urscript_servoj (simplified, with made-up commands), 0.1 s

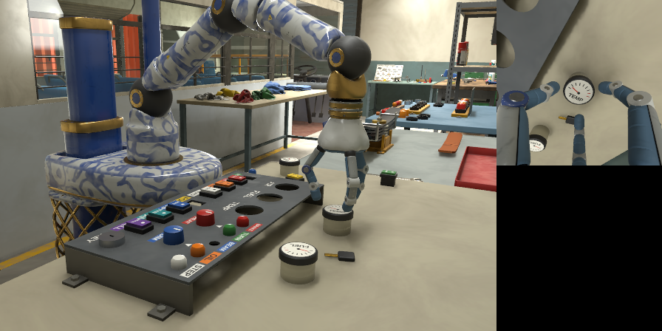R joints 4 47 -16 68 12 66 -27, 622 -132 70, 0 -1 -100, 99 12 0, 67, tips 0 -42 146, 36 21 147, -36 21 147. Torso joints 495. Base. Camera 846 -897 322, -47 85 -24, 88 48 1
servoj([0.0720, 0.8219, -0.2816, 1.1918, 0.2163, 1.1581, -0.4702])
rq_move(134)
set_thumb([0.000, -0.042, 0.146])
set_index([0.036, 0.021, 0.147])
set_middle([-0.036, 0.021, 0.147])
set_torso([0.495])
set_base([0.000, 0.000, 0.0000])

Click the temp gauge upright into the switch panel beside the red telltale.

servoj([0.0730, 0.8191, -0.2807, 1.1980, 0.2173, 1.1540, -0.4729])
rq_move(133)
set_index([0.036, 0.021, 0.146])
set_middle([-0.036, 0.021, 0.146])
set_base([0.000, 0.000, 0.0001])
